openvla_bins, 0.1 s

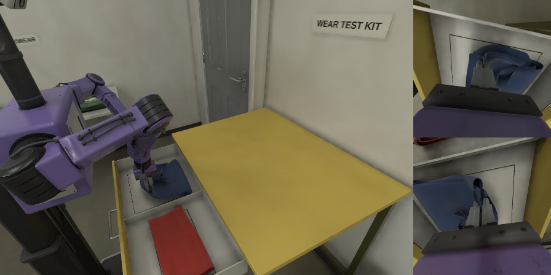R -263 224 989, 6 85 52, -91 26 -31, 8. L -343 130 1146, 6 85 52, 91 -26 31, 3. Base. Camera 1502, -8 -84 -53

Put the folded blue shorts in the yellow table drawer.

123 132 128 127 127 130 14 124 132 128 128 128 128 0 128 128 128
